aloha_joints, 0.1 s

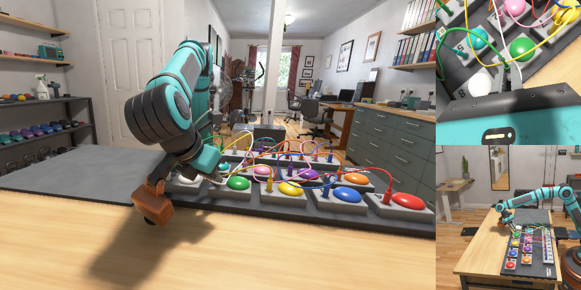R joints -21 25 84 25 105 37, 692 338 66, -63 19 -75, 29 96 0, 11. Base. Camera 1115 511 289, -89 -35 -29, -38 92 3
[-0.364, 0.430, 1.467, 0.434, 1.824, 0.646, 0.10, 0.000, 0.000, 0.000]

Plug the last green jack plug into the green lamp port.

[-0.363, 0.429, 1.467, 0.433, 1.821, 0.643, 0.22, 0.000, 0.000, 0.000]
